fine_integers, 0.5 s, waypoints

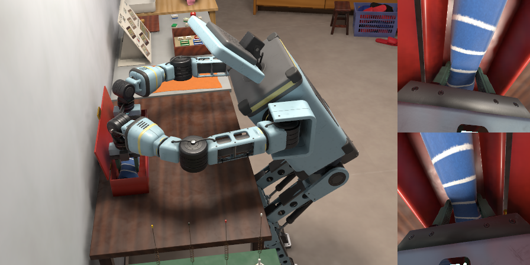R 659 -105 37, 0 0 -100, 100 -1 0, 55. L 658 149 36, -1 0 -100, -100 0 1, 54. Base. Camera 448 1494 1154, -4 -81 -59, -99 9 -5
65864,-10480,3688,-22258,-22139,-45,5465,65838,14878,3613,22212,-22132,-114,5449,0,0,0

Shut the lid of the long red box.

66104,-10602,3071,-22285,-22128,-54,6565,66063,14941,2955,22254,-22120,-24,6649,-24,18,0
